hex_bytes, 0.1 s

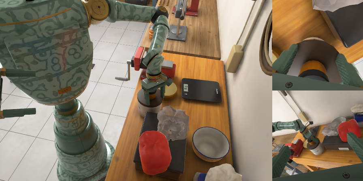R -288 426 407, 92 26 30, 23 28 -93, 110. L 100 749 675, 10 98 -16, -85 0 -53, 75. Camera 878, 1 72 70, 100 -1 0

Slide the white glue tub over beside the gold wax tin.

8008018008008008000007718027F48008008004EB
